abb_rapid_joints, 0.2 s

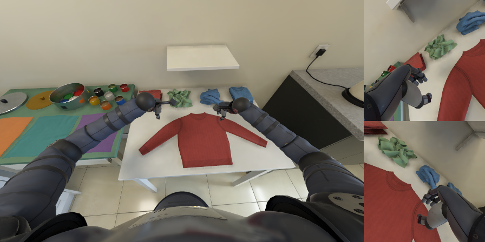R joints 32 45 -41 99 32 -66 39, 579 -272 86, 0 0 -100, 100 0 0, 35, tips 16 24 124, 21 72 125, 4 76 125, -12 76 122, -27 78 109. L joints 51 29 -61 104 26 -85 60, 566 93 147, 0 0 -100, -100 0 0, 35, tips 15 -24 124, 21 -72 125, 4 -76 125, -12 -76 122, -28 -78 109. Torso joints 739. Base. Camera 124 -5 662, 60 -4 -80, -7 -100 0
T_ROB_R: MoveAbsJ [32.4,45.4,-41.5,99.0,31.8,-65.6,38.7], vmax, fine, tool0;
T_ROB_R: g_MoveTo 35.3;
T_ROB_R: Set_thumb [15.7,24.1,123.6];
T_ROB_R: Set_index [20.9,72.4,125.3];
T_ROB_R: Set_middle [4.1,76.4,124.6];
T_ROB_R: Set_ring [-12.4,76.2,121.8];
T_ROB_R: Set_little [-27.3,77.7,109.4];
T_ROB_L: MoveAbsJ [50.9,29.0,-61.1,104.1,26.2,-85.5,59.6], vmax, fine, tool0;
T_ROB_L: g_MoveTo 35.2;
T_ROB_L: Set_thumb [15.4,-24.1,123.6];
T_ROB_L: Set_index [20.9,-72.4,125.3];
T_ROB_L: Set_middle [4.1,-76.3,124.6];
T_ROB_L: Set_ring [-12.4,-75.6,121.7];
T_ROB_L: Set_little [-27.6,-77.7,109.4];
Set_torso [738.7];
Set_base [0.0,0.0,0.0];

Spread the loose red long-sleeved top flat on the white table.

T_ROB_R: MoveAbsJ [32.8,44.7,-41.8,96.4,31.9,-63.9,37.6], vmax, fine, tool0;
T_ROB_R: g_MoveTo 41.4;
T_ROB_R: Set_thumb [14.8,18.5,124.1];
T_ROB_R: Set_index [20.9,74.5,125.7];
T_ROB_R: Set_middle [4.1,75.3,124.7];
T_ROB_R: Set_ring [-12.4,76.3,121.7];
T_ROB_R: Set_little [-27.3,78.1,109.5];
T_ROB_L: MoveAbsJ [51.4,24.3,-63.9,98.8,23.7,-83.6,61.2], vmax, fine, tool0;
T_ROB_L: g_MoveTo 41.5;
T_ROB_L: Set_thumb [14.9,-18.5,124.1];
T_ROB_L: Set_index [20.9,-74.5,125.7];
T_ROB_L: Set_middle [4.1,-75.2,124.7];
T_ROB_L: Set_ring [-12.4,-76.0,121.6];
T_ROB_L: Set_little [-27.5,-78.2,109.5];
